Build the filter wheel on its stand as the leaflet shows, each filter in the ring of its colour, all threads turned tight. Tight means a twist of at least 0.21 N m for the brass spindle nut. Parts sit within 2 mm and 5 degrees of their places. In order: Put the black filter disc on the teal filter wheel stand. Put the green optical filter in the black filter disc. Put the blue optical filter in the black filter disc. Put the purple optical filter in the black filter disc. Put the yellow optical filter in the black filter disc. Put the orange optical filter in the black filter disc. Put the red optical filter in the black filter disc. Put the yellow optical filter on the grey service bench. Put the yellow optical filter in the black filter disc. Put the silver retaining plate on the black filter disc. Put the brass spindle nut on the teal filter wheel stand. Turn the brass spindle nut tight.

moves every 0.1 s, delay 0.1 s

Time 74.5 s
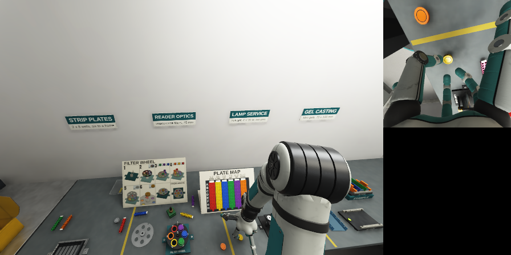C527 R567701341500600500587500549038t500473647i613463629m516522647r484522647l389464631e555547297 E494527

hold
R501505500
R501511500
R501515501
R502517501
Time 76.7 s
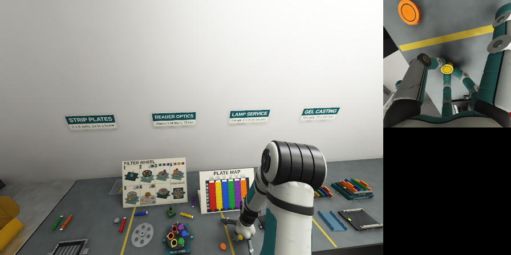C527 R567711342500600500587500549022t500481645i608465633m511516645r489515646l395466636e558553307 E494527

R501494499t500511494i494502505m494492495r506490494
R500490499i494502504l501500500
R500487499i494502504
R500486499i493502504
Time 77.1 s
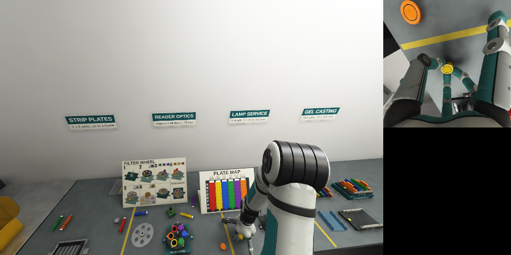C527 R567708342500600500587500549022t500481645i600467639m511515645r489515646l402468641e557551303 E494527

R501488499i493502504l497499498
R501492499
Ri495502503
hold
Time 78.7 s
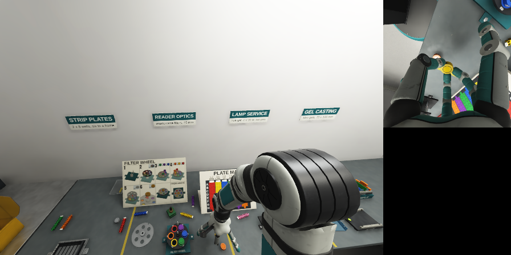C527 R531692336501600500527500596021t500481645i589471645m511515645r490514646l402468641e541542284 E494527

R446492496500468501500
R446492496500468501500
R445494496500469501500
R446497497499469501500
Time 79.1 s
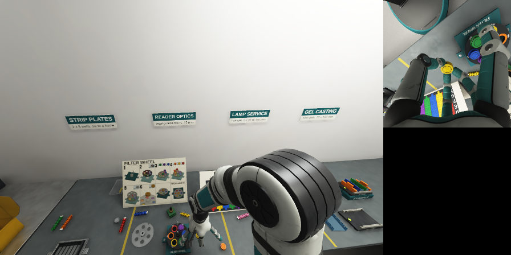C527 R507689334501600501480500598021t500481645i589471645m511515645r490514646l402468641e534542282 E494527

R449501499499469501500
R455505499500470501500
R467511499500475501500
R481514499500482501500
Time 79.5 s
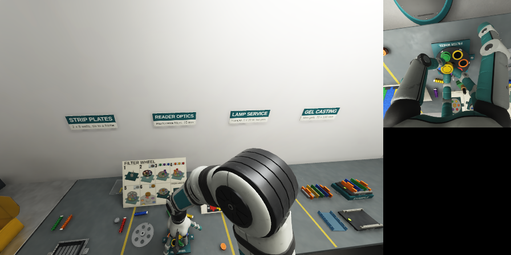C527 R485689333501600500438500579021t500481645i589471645m511515645r490514646l402468641e524545285 E494527

R492510500500491501500t500514493m493491495r507488493
Rt500510495m495493496r505490495
hold
Rt500511494
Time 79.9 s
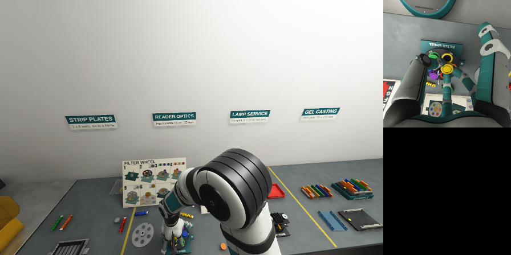C527 R480694333500600500426500567021t500481646i589471645m511515645r489514646l402468641e520548289 E494527

Rr506491494
hold
R501501500
R501506500
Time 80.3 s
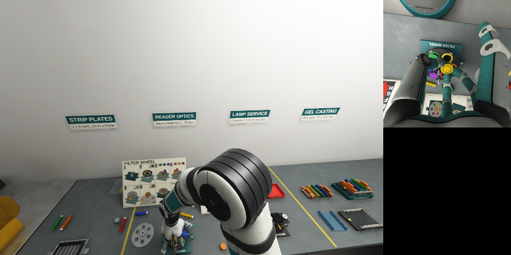C527 R480693333500600500426500567021t500480646i589471645m511515645r489514646l402468641e520548289 E494527

R500511501
R500513501
R501513500
R501511499
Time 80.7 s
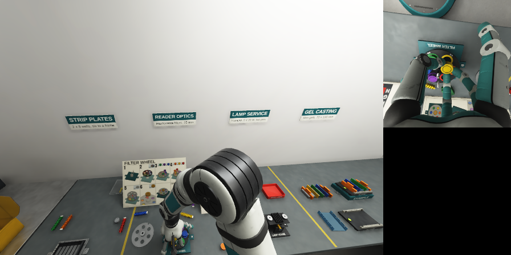C527 R480699333500600500426500567021t500480646i589471645m511515645r489514646l402468641e516550293 E494527

R501509499
R501506499
R501504499
R501502499
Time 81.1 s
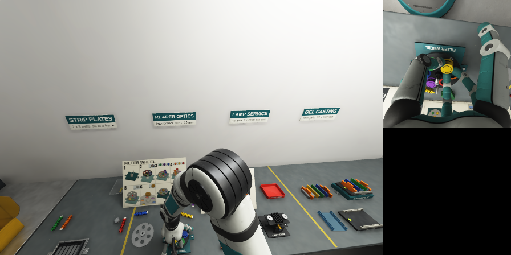C527 R480702333500600500426500567021t500480646i589471645m511515645r489514646l402468641e515552295 E494527

R501501499
hold
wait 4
R502499499
hold
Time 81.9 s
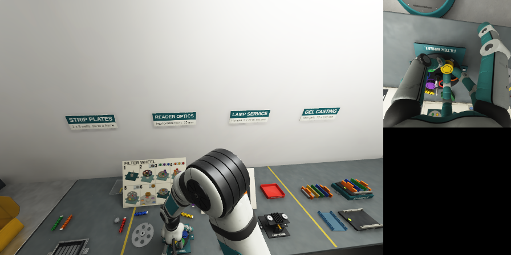C527 R480703333500600500426500567021t500480646i589471645m511515645r489514646l402468641e514552295 E494527

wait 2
Rt500506497m497496498r503495497l499500499
Rt500501500m500499500r500499500l499500500
Rt500499500m500501500r500501500
Rm500501500r500501500
Rt500499499m501501499r500501499
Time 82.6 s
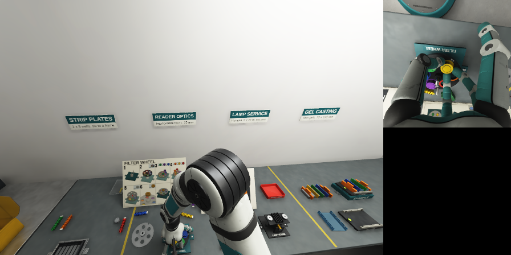C527 R480703333500600500426500567024t500479646i589471645m512516646r488515646l403469642e514552295 E494527

Rr499501499l501500501
Rt500498500m501501500
Rr499501500l501500501
Ri508497496m501501501r498502501l495498496
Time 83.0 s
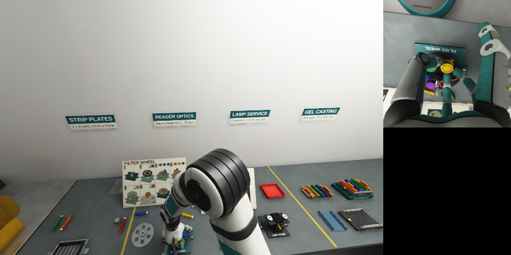C527 R480703333500600500426500567027t500477646i589471645m512517645r488517645l403468642e514552295 E494527

Ri513496492m501502501r498503501l493498495
R501497500t500499501i513496492m501502501l488496491
R501493500i513496491m501502501
R501489499l494498495
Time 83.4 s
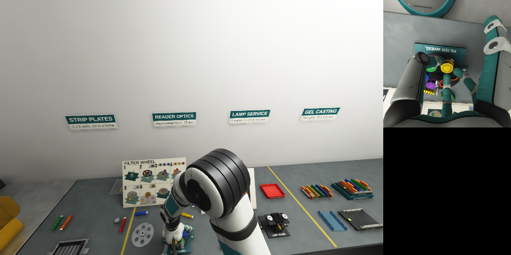C527 R480703333500600500426500567031t500476646i599468639m513518646r486519646l398467638e514552295 E494527

R501488498i507498495m501501500l496499497
R501491499i505498496l496499497
Ri505498496
Rl496499496
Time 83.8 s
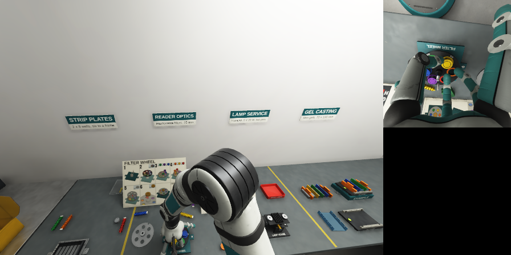C527 R480699333500600500426500567033t500476647i610464632m514520646r486520646l391465633e517550292 E494527

hold
hold
Rt500504500m498498500r502498500
Rt500508500m496495500r504495500
Rt500510499m494492500r506492500
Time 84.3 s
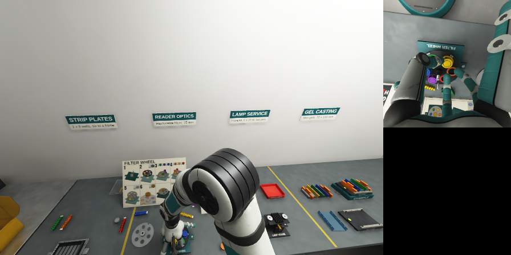C527 R480699333500600500426500567030t500478647i613463629m514519646r486519646l391465632e517550292 E494527

Rt500506500m494491500r506491500
Rt500505500m497496500r503496500
Rt500501500
Rt500509495i498501502m496494496r505494496l498499498
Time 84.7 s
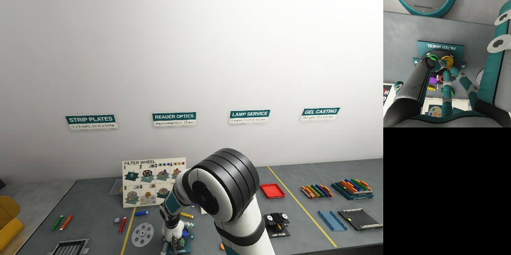C527 R480699333500600500426500567012t500486647i613463629m508511647r492511647l391465632e517550292 E494527

Rt500502500i501500500m499498500r501498500l497499497
R501501499t500505498i499500501m497496498r503496498
R501503498t500511493i497501502m493491493r507491493l500500499
R501506498t500498502i500500499m499501501r500501501l496499496
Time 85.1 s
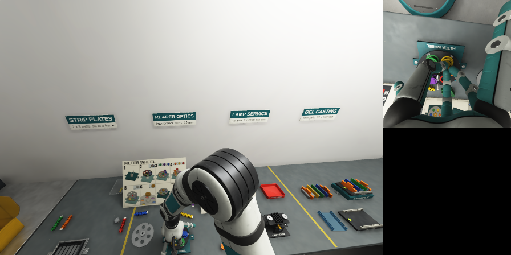C527 R480700333500600500426500568000t500494643i611464631m506507645r494506645l391465633e516550293 E494527

R501508499t500494503i502500498m500503502l498499498
R501508500l495498495
R501507499t500497501
R501508499r500504502l497499498
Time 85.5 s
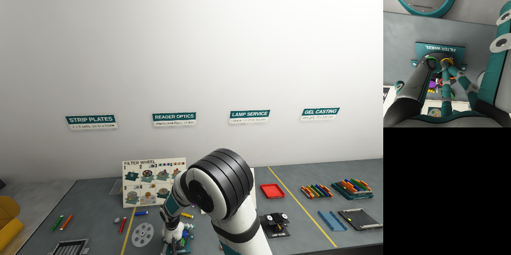C527 R479701333500600501426499568003t500490645i613464629m507507645r493506645l392465633e515551294 E494527

Rt500497502m500504502r500505502
R502504499m500505503r500506503l496499496
R502498499t500496503r500507503
R502490499m500506503r500507503
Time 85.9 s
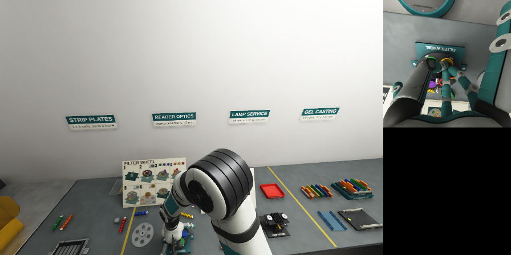C527 R479701333500600501426500568004t500490646i613464629m507507646r493507645l389464630e515551294 E494527

R501482500
R501476500t500501499m499500499r501499499
R501475499m499498499
R501480499r501497499
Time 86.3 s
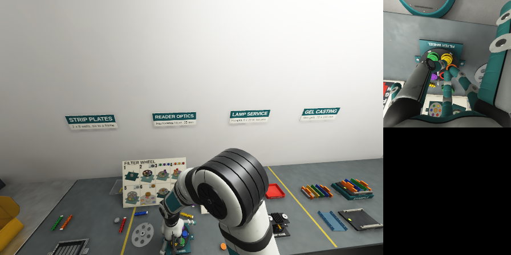C527 R480693333500600500426500567011t500487647i613464629m507511648r493512647l387463629e519548290 E494527

R501490499t500501500m500498499
hold
hold
hold
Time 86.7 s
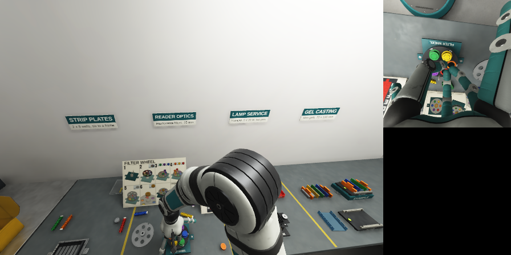C527 R480690333500600500426500567008t500489647i613464629m508509647r493510647l387463629e522546287 E494527

R505500499500505500500t500497500m501503500r498502500
R509501498500512500500t500493500m503506500r496505500
R513503497500519500500t500490500m505508500r494508500
R515504497500524500500t500489500m506509500r493509500
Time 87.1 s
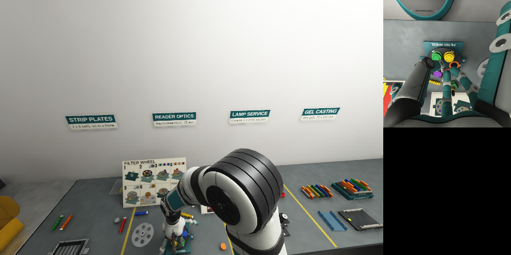C527 R483691333500600500438500579018t500482647i613464629m510514647r490513647l387463629e523546287 E494527

R517504496500527500500t500491500m506508500r494508500
R517503495500527500500
R516503493500527500500r498503500
R515503493500526500500t500499500
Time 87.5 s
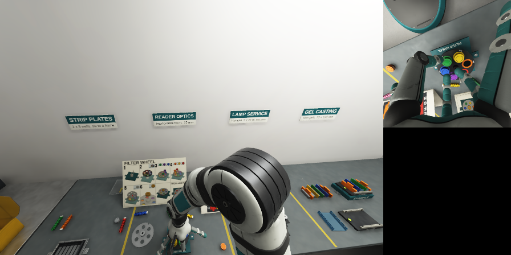C527 R489693331500600500475500597037t500474647i613464629m516521647r484521647l387463629e525545286 E494527

R512503493500521500500
R508503494500515500500
R505502496500508500500
hold
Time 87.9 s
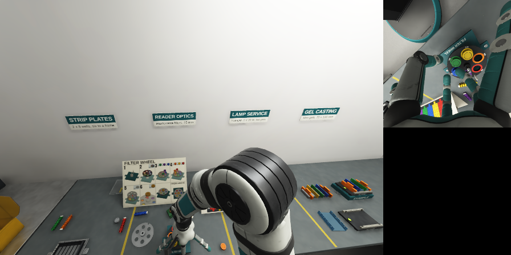C527 R493694328500600500499500600038t500473647i613464629m516522647r484521647l387463629e526545286 E494527

hold
hold
B500497500
B499487499
B498472498
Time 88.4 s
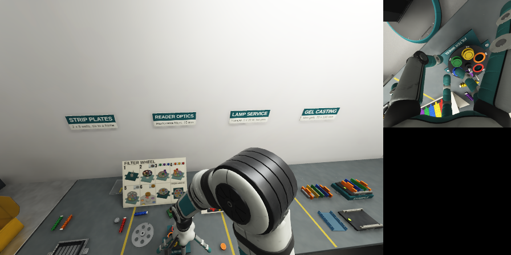C527 R493694328500600500499500600038t500473647i613464629m516522647r484521647l387463629e526545286 E494527

B498458498
B497448498
B497442497
B497441497
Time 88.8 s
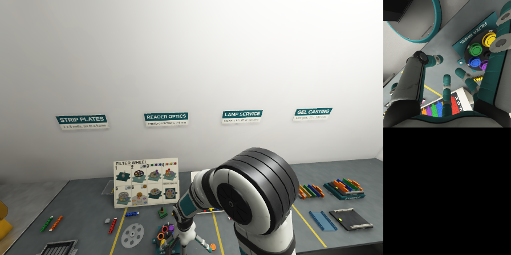C527 R494694328500600500499500600038t500473647i613464629m516522647r484521647l387463629e530545286 E494527

B497444497
B497451497
B498462498
B499475499
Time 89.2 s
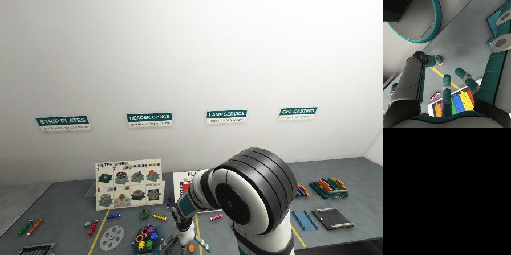C527 R492694328500600500498500600038t500473647i613464629m516522647r484521647l387463629e525545286 E494527

B499489500
hold
hold
hold
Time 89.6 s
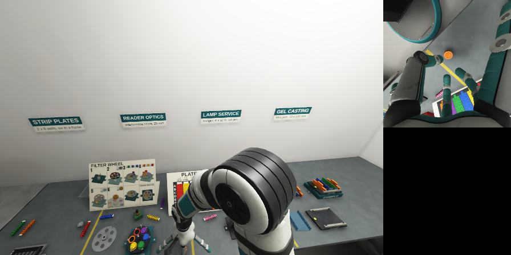C527 R493694328500600500498500600038t500473647i613464629m516522647r484521647l387463629e525545286 E494527

R502499500
hold
hold
hold
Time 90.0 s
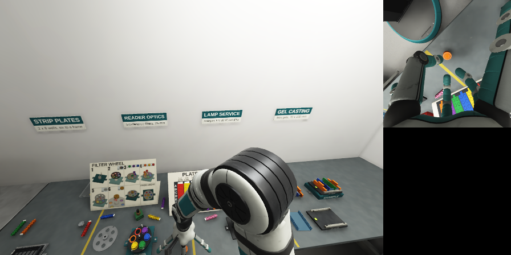C527 R493694328500600500498500600038t500473647i613464629m516522647r484521647l387463629e526545286 E494527

hold
R500512500
R499523500
R498518500
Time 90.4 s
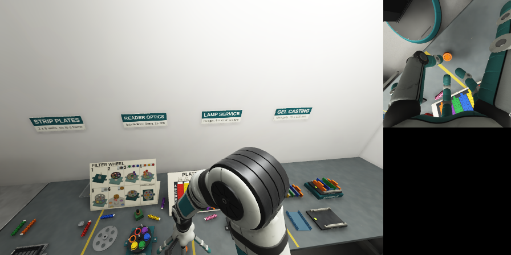C527 R493698329500600500498500600038t500473647i613464629m516522647r484521647l387463629e524546288 E494527

hold
R501499499
hold
R501500500
